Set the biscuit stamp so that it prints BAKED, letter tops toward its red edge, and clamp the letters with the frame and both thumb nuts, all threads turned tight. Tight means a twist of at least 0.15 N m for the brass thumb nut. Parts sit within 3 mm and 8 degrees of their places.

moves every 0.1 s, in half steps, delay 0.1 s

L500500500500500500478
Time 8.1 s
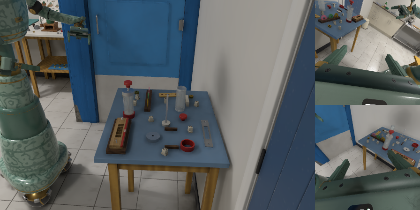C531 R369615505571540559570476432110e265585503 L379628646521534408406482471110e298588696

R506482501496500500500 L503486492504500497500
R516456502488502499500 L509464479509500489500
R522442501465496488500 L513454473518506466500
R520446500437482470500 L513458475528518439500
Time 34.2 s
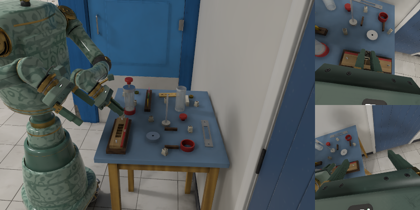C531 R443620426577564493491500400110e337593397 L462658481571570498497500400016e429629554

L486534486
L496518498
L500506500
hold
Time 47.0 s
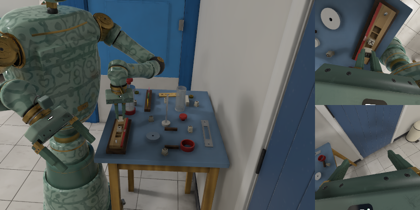C531 R450620376572564473464500407110e340593377 L461661484500600499402500481016e499622544

Le527446491
hold
hold
hold
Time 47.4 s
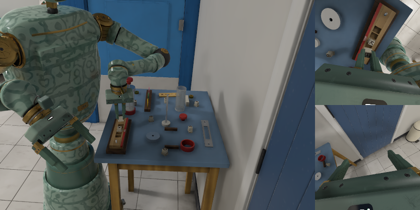C531 R450620376572564473464500407110e340593377 L461661484500600499402500481016e504612543

L496500501500510500500
L492502503500520500500
L492508503500526500500
L494514501500528500500
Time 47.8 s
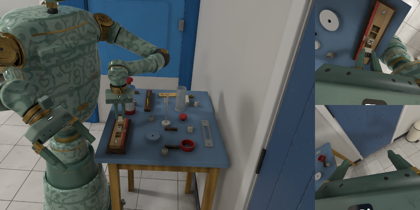C531 R450620376572564473464500407110e340593377 L461661485500600499401500488016e504613543

L498514500500520500500
L500512500500512500500
hold
hold
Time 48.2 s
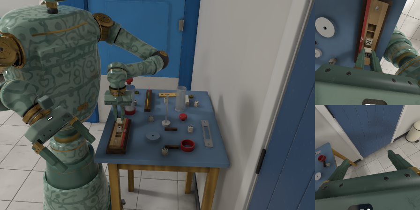C531 R450620376572564473464500407110e340593377 L460664485500600499400500502016e503616543

hold
hold
L500506500
L500514500500498500500
L500520500
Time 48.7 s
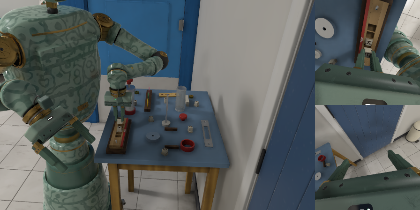C531 R450620376572564473464500407110e340593377 L460665485500600499400500503016e502616543

L500522500
L500520500
L500516500
L500512502
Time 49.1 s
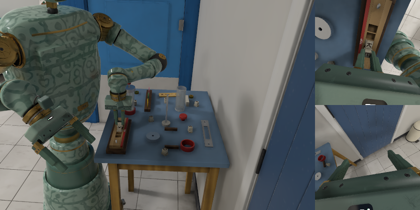C531 R450620376572564473464500407110e340593377 L460669484500600500400500502016e501619544

L500510502
L500510500
L500510500
L498512500
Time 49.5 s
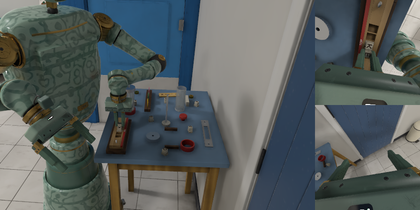C531 R450620376572564473464500407110e340593377 L460672485500600500400500502016e500621545

L498510500
hold
hold
L500502500500500500514
hold
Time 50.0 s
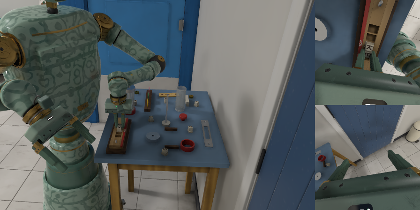C531 R450620376572564473464500407110e340593377 L460673484500600499400500502016e499622546

hold
hold
L500492500
L506468501
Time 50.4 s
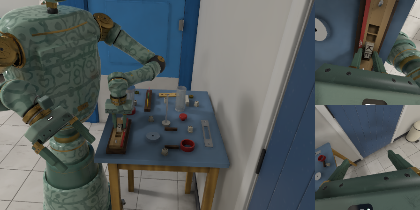C531 R450620376572564473464500407110e340593377 L460674484500600500400500502030e499622546

L516446498500496500500
L548446490500478500500
L577460483500456500500
L585478480500430500500
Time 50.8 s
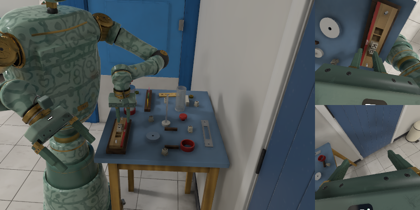C531 R450620376572564473464500407110e340593377 L469663482500600499401500487030e504613546

L575492483500410500500e509480511
L565498482500400500500
L559500479500400500500
L558500473500400500500
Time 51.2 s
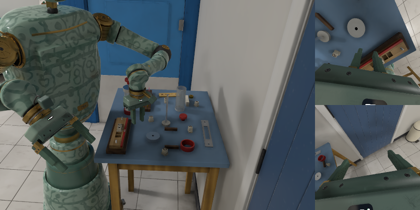C531 R450620376572564473464500407110e340593377 L484662478500600500431499427030e506609547

L556500469500398500500
L553498464498398498500
L547498460498400498500
L544498455498398500500
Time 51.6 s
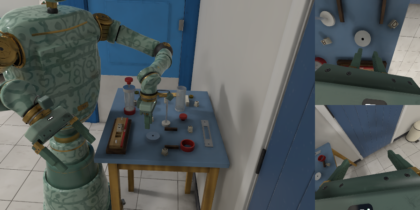C531 R450620376572564473464500407110e340593377 L493662472500600500488500401030e507606544

L542500453500398500500
L541502449500400500500
L541508445498404498500
L542524441498426498500
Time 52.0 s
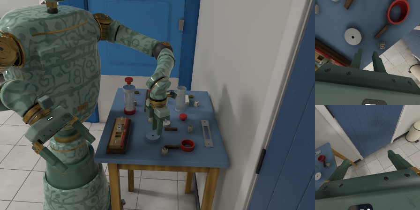C531 R450620376572564473464500407110e340593377 L503663460500600500564500423030e506602532

L539542446498454500500
L525546463500478500500
L512534483
L500518496
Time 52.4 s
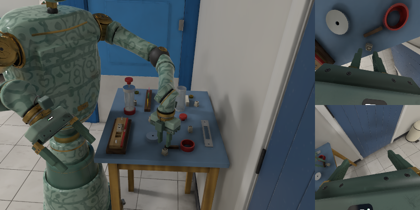C531 R450620376572564473464500407110e340593377 L509671451499600500579501439030e502605523

hold
hold
hold
L504506502500504500500
L506512503500506500500
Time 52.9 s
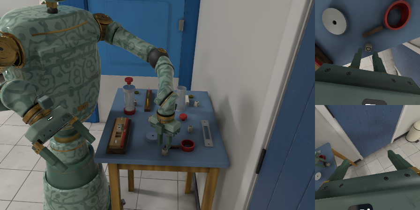C531 R450620376572564473464500407110e340593377 L509672451500600500579500439030e501606523

L504520502498506500500
L502526500498504500500
L500528500500502500500
L500522500
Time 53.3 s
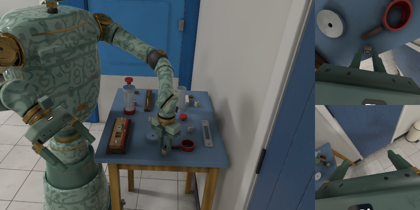C531 R450620376572564473464500407110e340593377 L510676452500600499577500436030e501608523

L498514500
L500508502
hold
hold
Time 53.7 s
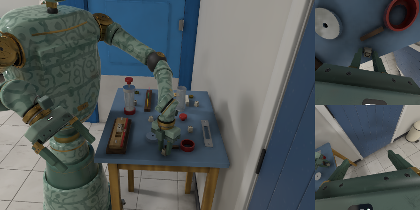C531 R450620376572564473464500407110e340593377 L510680451500600500576500436030e499610522

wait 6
L500498500500500500470
hold
hold
hold
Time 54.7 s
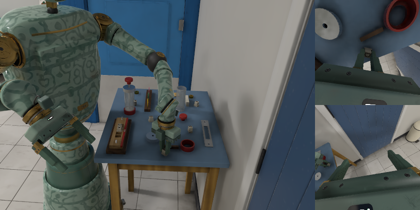C531 R450620376572564473464500407110e340593377 L510680452500600500576500436016e500610522

hold
hold
L498482502
L496452503
L485424506500512500500
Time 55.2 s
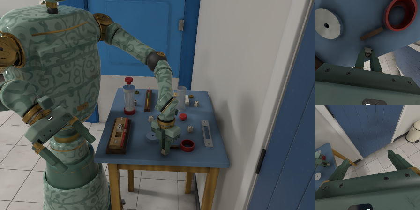C531 R450620376572564473464500407110e340593377 L510677452500600499576500435016e500610522

L467412510500532500500
L450422516502558500500
L437446520502584500500
L431472522502598500500
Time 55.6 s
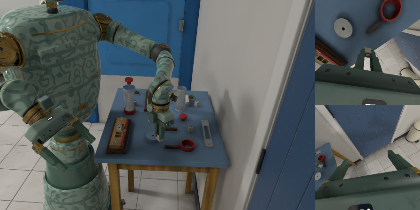C531 R450620376572564473464500407110e340593377 L502661454501600499555499416016e504602526

L428488525502604500500
L428496527502602502500
L430498532502602502500e496526516
L433500536502602500500
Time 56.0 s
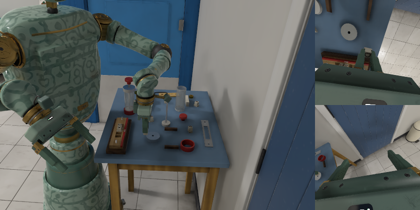C531 R450620376572564473464500407110e340593377 L486658460500600499476499403016e505605531

L436500542500602500500
L440500547502602500500
L445500552502602500500
L446502560502602500500
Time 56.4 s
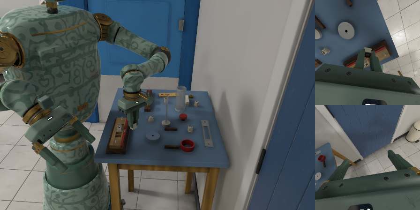C531 R450620376572564473464500407110e340593377 L475659468500600499422500437016e505608534

L449502566502600500500e495528540
L448508574502582500500
L450518576500550500500
L458526563500524500500
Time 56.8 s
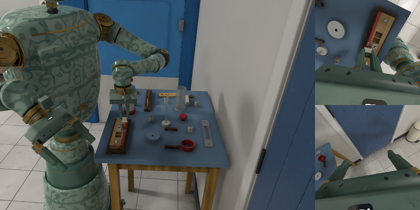C531 R450620376572564473464500407110e340593377 L465660483500600499400500496016e504613542

L475528537
L490522515
hold
hold
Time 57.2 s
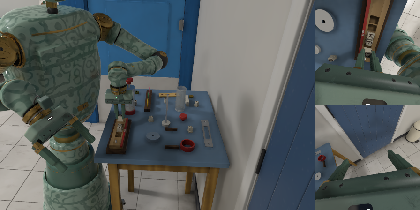C531 R450620376572564473464500407110e340593377 L460665490500600499400500502016e502618549

hold
L500506500
L500512500
L498518502
L498520502
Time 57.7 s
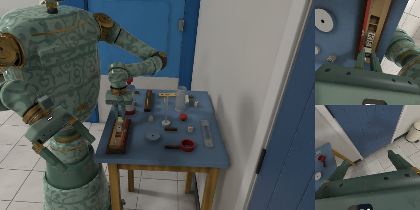C531 R450620376572564473464500407110e340593377 L460666490500600499400500502016e501619549

L500520500500498500500
L500516500
L500512500
L500510500
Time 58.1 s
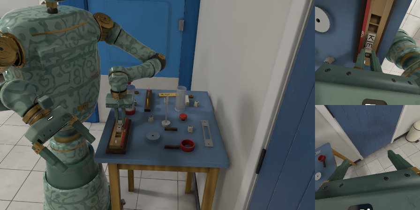C531 R450620376572564473464500407110e340593377 L460670490500600499400500501016e500621550

L500510500
L498512500
L500510500
L500510502
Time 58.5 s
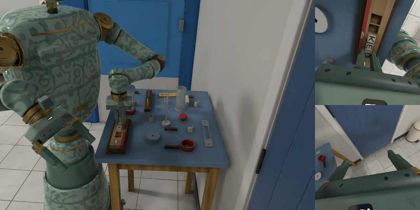C531 R450620376572564473464500407110e340593377 L460673490500600499400500501016e499623551

hold
L498504502
hold
hold
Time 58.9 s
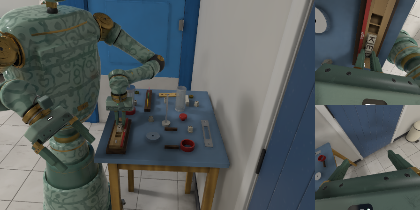C531 R450620376572564473464500407110e340593377 L460673490500600499400500501016e499623551

L498504502500500500514
hold
hold
L500500500
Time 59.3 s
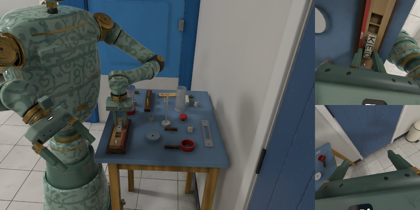C531 R450620376572564473464500407110e340593377 L460674490500600499400500501030e498624551

L504484502e504496500
L509456507e516476500
L526438521
L551436545
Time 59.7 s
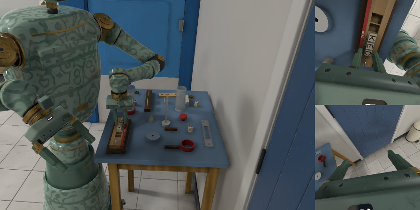C531 R450620376572564473464500407110e340593377 L461670490500600499400500501030e500622552

L571446563502492500500
L582452571502478500500
L582460571502458502500
L582464573500436502500
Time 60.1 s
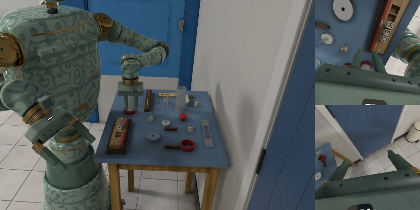C531 R450620376572564473464500407110e340593377 L474658501500600499400500494030e504610567

L584466573500420500500
L586468573502414498500
L584470573502412500500
L586470573500410500500
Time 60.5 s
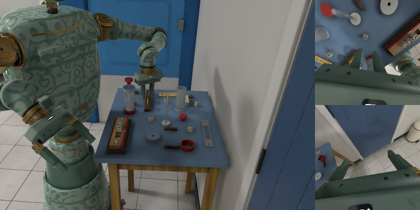C531 R450620376572564473464500407110e340593377 L492651516500600499416499445030e500598588

L586474571500412500500
L588478571502412500500
L590482570502412500500
L592484568502412498500
